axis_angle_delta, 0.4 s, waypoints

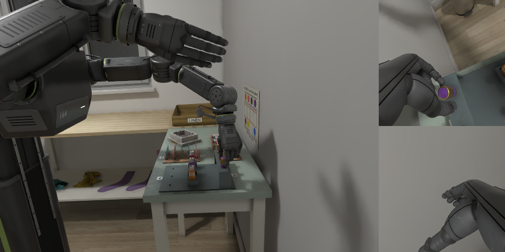R 522 -241 435, 72 66 -20, 60 -74 -29, 81, tips 13 -10 103, 18 89 104, 3 90 105, -11 90 102, -24 88 86. L 579 3 88, -11 33 -94, -25 90 35, 20, tips 13 -16 105, 13 -62 105, 5 -37 62, -8 -34 56, -18 -32 50. Base. Camera 508 -695 398, -4 96 -27, 100 3 -6

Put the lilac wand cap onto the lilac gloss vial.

right position: 0.0 0.0 -0.1; rotation: -0.54 -0.52 0.66 0.1
left position: 0.1 0.0 -0.5; rotation: 0.36 -0.92 -0.14 0.4; gripper: 1.8; thumb: 0.0 -0.4 0.0; index: 0.0 0.2 0.0; middle: 0.0 0.0 -0.1; ring: 0.0 0.0 0.0; little: 0.0 0.0 0.0
base: 0.0 0.0 0.0
